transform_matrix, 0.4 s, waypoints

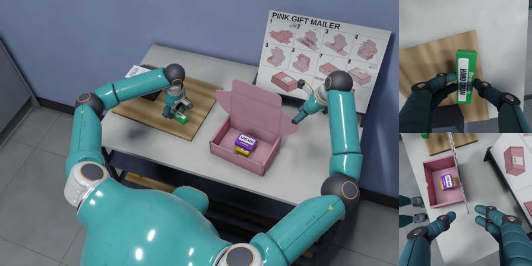R 601 -140 1078, 7 40 -91, 98 -19 -1, 34, tips 0 -26 145, 12 25 147, -12 25 147. L 503 307 944, 4 17 -99, -98 21 0, 25, tips 0 20 145, 12 -22 146, -12 -21 146. Base. Camera -239 -370 2129, 47 37 -80, 52 -85 -8
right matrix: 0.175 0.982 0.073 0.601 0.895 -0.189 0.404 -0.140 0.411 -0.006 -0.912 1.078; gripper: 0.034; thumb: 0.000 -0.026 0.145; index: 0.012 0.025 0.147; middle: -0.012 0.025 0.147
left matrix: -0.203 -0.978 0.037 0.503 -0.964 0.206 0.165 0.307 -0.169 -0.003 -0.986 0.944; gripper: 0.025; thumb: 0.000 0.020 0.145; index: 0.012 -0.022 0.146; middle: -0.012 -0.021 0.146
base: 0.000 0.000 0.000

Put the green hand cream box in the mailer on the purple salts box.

right matrix: 0.175 0.982 0.072 0.601 0.895 -0.189 0.404 -0.140 0.410 -0.006 -0.912 1.078; gripper: 0.033
left matrix: -0.626 -0.772 0.109 0.518 -0.761 0.636 0.130 0.266 -0.169 -0.001 -0.986 0.971; gripper: 0.010; thumb: 0.000 0.006 0.140; index: 0.012 -0.011 0.143; middle: -0.012 -0.011 0.143
